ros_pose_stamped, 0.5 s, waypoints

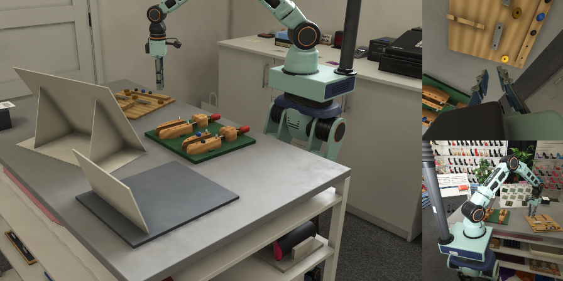R 438 -394 111, 0 1 -100, -67 -74 -1, 27. Base. Camera 1461 1073 638, -61 -68 -40, -75 66 1
pose: {position: {x: 0.4376, y: -0.3944, z: 0.1113}, orientation: {x: -0.934, y: 0.358, z: 0.001, w: 0.006}}
gripper: {position: 0.0267}
base: {forward: 0.0000, left: 0.0000, turn_left: 0.000}

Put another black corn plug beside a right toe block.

pose: {position: {x: 0.3899, y: -0.5458, z: 0.0960}, orientation: {x: -0.878, y: 0.479, z: -0.003, w: 0.003}}
base: {forward: -0.0001, left: -0.0001, turn_left: 0.000}
